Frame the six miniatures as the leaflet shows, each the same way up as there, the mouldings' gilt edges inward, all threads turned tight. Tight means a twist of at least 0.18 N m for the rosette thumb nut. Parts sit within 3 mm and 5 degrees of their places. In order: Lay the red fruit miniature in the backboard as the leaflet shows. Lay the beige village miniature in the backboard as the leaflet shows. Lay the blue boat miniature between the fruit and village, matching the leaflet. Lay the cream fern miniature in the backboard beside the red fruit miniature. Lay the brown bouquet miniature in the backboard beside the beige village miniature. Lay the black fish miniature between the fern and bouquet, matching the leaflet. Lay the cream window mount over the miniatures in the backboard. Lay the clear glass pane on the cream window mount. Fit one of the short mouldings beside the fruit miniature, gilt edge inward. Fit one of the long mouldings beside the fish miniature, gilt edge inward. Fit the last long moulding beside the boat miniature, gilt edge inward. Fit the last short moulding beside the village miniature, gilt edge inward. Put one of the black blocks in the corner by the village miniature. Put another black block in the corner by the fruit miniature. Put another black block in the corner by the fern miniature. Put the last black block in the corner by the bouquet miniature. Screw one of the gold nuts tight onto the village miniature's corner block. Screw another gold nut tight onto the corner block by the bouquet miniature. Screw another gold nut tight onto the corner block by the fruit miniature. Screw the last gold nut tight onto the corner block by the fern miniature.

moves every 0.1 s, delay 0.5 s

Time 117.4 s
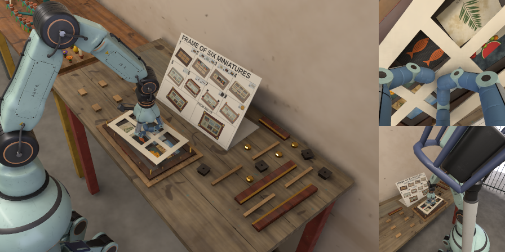C544 R464758506494600507552497585006t500481633i502501630m490508632e416631478

R501502500499503501500
R501504499498506502500
R501505499498506502500
R501504499498505501500
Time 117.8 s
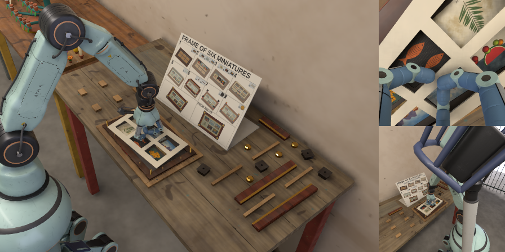C544 R464762507493600507552497585006t500481633i502501630m490508632e418632479

R501502499498504501500
R501501500499503501500
R501501500
R500501500500501500500
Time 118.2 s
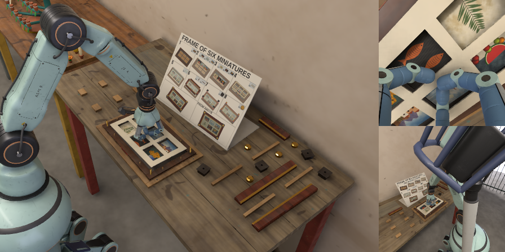C544 R464763507492599506556499583007t500481633i502501630m489508633e419633479

hold
hold
hold
R500500500500498499500
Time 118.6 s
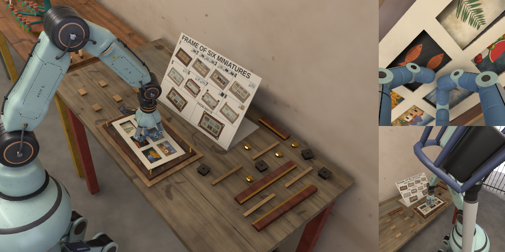C544 R465764506491599505561502579007t500481633i501501630m489508633e420634480

R499500500501496498500
R499500500501496498500
R500499500501497499500
R500499500501498500500
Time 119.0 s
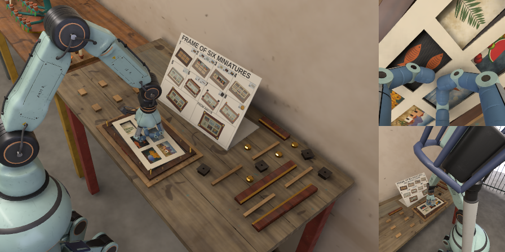C544 R465764506491599505562502578007t500481633i501501630m489508633e420634480

R500500500501498500500t500504497i501500500m503495497
hold
hold
R500500500500500499500
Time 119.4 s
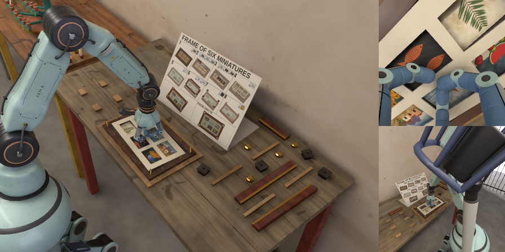C544 R465764506493600505558500581007t500481633i501501630m489508633e420634480

R499499500501499498500
R499499500501498499500
R499500500501498499500
R500500500
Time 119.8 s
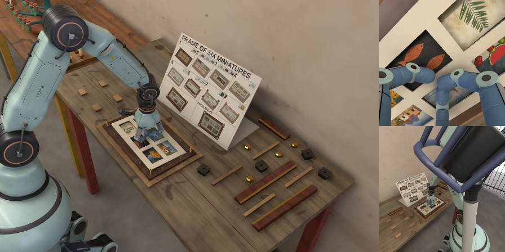C544 R465764506493600506556499583007t500481633i502501630m489508633e420634480

hold
hold
hold
R500501499501500500500
